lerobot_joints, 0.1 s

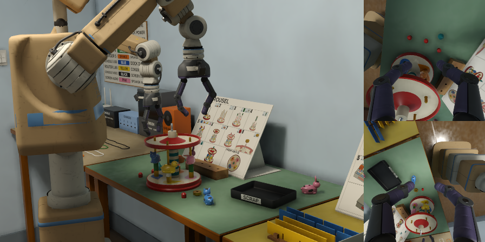R joints 135 6 -119 99 -59 40 5, 370 -108 1111, 0 0 -100, -100 4 0, 37, tips 0 -27 145, 0 27 146. L joints 119 56 -131 110 -68 8 0, 351 404 958, 0 0 -100, 76 65 0, 46, tips 0 32 146, 0 -31 146. Torso joints 551. Base. Camera -38 -1503 1356, 25 95 -18, 96 -26 -3
{"right_j1.pos": 135.2, "right_j2.pos": 6.2, "right_j3.pos": -119.1, "right_j4.pos": 99.0, "right_j5.pos": -59.4, "right_j6.pos": 39.9, "right_j7.pos": 4.6, "right_grip.pos": 29, "right_thumb_x.pos": 0.0, "right_thumb_y.pos": -26.9, "right_thumb_z.pos": 145.4, "right_index_x.pos": 0.0, "right_index_y.pos": 26.9, "right_index_z.pos": 146.2, "left_j1.pos": 118.8, "left_j2.pos": 56.3, "left_j3.pos": -131.4, "left_j4.pos": 109.6, "left_j5.pos": -68.5, "left_j6.pos": 8.5, "left_j7.pos": 0.0, "left_grip.pos": 37, "left_thumb_x.pos": 0.0, "left_thumb_y.pos": 31.6, "left_thumb_z.pos": 146.3, "left_index_x.pos": 0.0, "left_index_y.pos": -31.3, "left_index_z.pos": 146.4, "t1.pos": 551.0, "forward.pos": 0.0, "left.pos": 0.0, "turn_left.pos": 0.0}

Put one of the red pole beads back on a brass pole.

{"right_j1.pos": 135.4, "right_j2.pos": 6.2, "right_j3.pos": -119.1, "right_j4.pos": 98.8, "right_j5.pos": -59.5, "right_j6.pos": 40.2, "right_j7.pos": 4.5, "right_grip.pos": 30, "right_thumb_x.pos": 0.0, "right_thumb_y.pos": -27.1, "right_thumb_z.pos": 145.5, "right_index_x.pos": 0.0, "right_index_y.pos": 27.7, "right_index_z.pos": 146.2, "left_j1.pos": 106.4, "left_j2.pos": 58.9, "left_j3.pos": -126.3, "left_j4.pos": 105.7, "left_j5.pos": -65.9, "left_j6.pos": 1.4, "left_j7.pos": -4.8, "left_grip.pos": 37, "left_thumb_x.pos": 0.0, "left_thumb_y.pos": 31.6, "left_thumb_z.pos": 146.3, "left_index_x.pos": 0.0, "left_index_y.pos": -31.5, "left_index_z.pos": 146.5, "t1.pos": 549.8, "forward.pos": 0.0, "left.pos": 0.0, "turn_left.pos": 0.0}
